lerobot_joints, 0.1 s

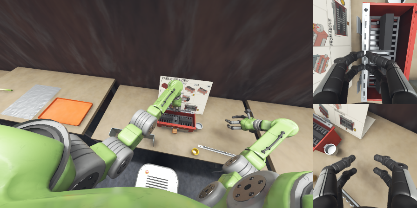R joints 46 -8 69 39 72 -113 51, 514 -438 160, 48 33 -81, 56 -83 0, 43, tips 18 -30 147, 18 29 146, -18 30 146, -18 -29 146. L joints -23 22 47 23 44 -104 56, 581 -72 111, 1 -22 -98, -100 0 -1, 0, tips 19 6 145, 18 -7 145, -18 -7 146, -18 7 145. Torso joints 799. Base. Camera 105 11 816, 57 11 -81, 18 -98 0
{"right_j1.pos": 45.9, "right_j2.pos": -8.1, "right_j3.pos": 68.9, "right_j4.pos": 39.3, "right_j5.pos": 72.1, "right_j6.pos": -113.2, "right_j7.pos": 50.9, "right_grip.pos": 34, "right_thumb_x.pos": 18.5, "right_thumb_y.pos": -29.8, "right_thumb_z.pos": 146.9, "right_index_x.pos": 18.4, "right_index_y.pos": 29.4, "right_index_z.pos": 146.1, "right_middle_x.pos": -18.4, "right_middle_y.pos": 29.7, "right_middle_z.pos": 146.1, "right_ring_x.pos": -18.4, "right_ring_y.pos": -29.4, "right_ring_z.pos": 146.1, "left_j1.pos": -23.3, "left_j2.pos": 22.2, "left_j3.pos": 47.0, "left_j4.pos": 22.8, "left_j5.pos": 44.0, "left_j6.pos": -104.1, "left_j7.pos": 55.6, "left_grip.pos": 0, "left_thumb_x.pos": 18.7, "left_thumb_y.pos": 6.4, "left_thumb_z.pos": 145.2, "left_index_x.pos": 18.4, "left_index_y.pos": -6.8, "left_index_z.pos": 145.4, "left_middle_x.pos": -18.4, "left_middle_y.pos": -6.6, "left_middle_z.pos": 145.6, "left_ring_x.pos": -18.4, "left_ring_y.pos": 6.6, "left_ring_z.pos": 145.5, "t1.pos": 799.2, "forward.pos": 0.0, "left.pos": 0.0, "turn_left.pos": 0.0}

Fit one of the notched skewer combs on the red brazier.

{"right_j1.pos": 45.9, "right_j2.pos": -8.0, "right_j3.pos": 68.8, "right_j4.pos": 39.2, "right_j5.pos": 72.1, "right_j6.pos": -113.1, "right_j7.pos": 50.8, "right_grip.pos": 34, "right_thumb_x.pos": 18.5, "right_thumb_y.pos": -29.8, "right_thumb_z.pos": 147.0, "right_index_x.pos": 18.4, "right_index_y.pos": 29.0, "right_index_z.pos": 146.0, "right_middle_x.pos": -18.4, "right_middle_y.pos": 29.9, "right_middle_z.pos": 146.1, "right_ring_x.pos": -18.4, "right_ring_y.pos": -29.1, "right_ring_z.pos": 146.1, "left_j1.pos": -23.3, "left_j2.pos": 22.5, "left_j3.pos": 46.5, "left_j4.pos": 22.7, "left_j5.pos": 43.9, "left_j6.pos": -103.7, "left_j7.pos": 55.3, "left_grip.pos": 0, "left_thumb_x.pos": 19.7, "left_thumb_y.pos": 7.4, "left_thumb_z.pos": 145.2, "left_index_x.pos": 18.4, "left_index_y.pos": -7.8, "left_index_z.pos": 145.4, "left_middle_x.pos": -18.4, "left_middle_y.pos": -7.6, "left_middle_z.pos": 145.6, "left_ring_x.pos": -18.4, "left_ring_y.pos": 7.6, "left_ring_z.pos": 145.5, "t1.pos": 799.2, "forward.pos": 0.0, "left.pos": 0.2, "turn_left.pos": 0.0}
